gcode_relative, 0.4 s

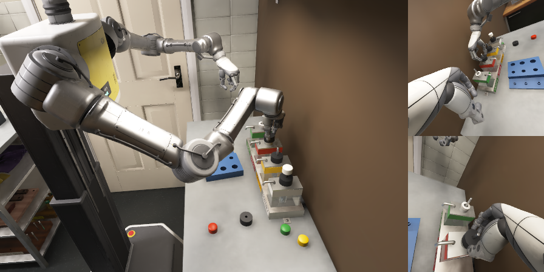R 686 74 1017, -1 0 -100, 53 85 -1, 35, tips 14 23 134, 26 75 136, 7 74 135, -11 47 60. L 550 344 1099, 1 0 -100, -71 71 -1, 6, tips 17 -34 123, 18 -67 124, 7 -46 80, -11 -43 71. Base. Camera 431 -769 1615, -1 82 -57, 100 -3 -7

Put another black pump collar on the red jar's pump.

T1 G91 G1 X0.4 Y-0.1 Z-5.5 A0.0 B0.0 C0.0 S20.0
T2 G91 G1 X0.0 Y0.0 Z0.0 A0.0 B0.0 C0.0 S5.9
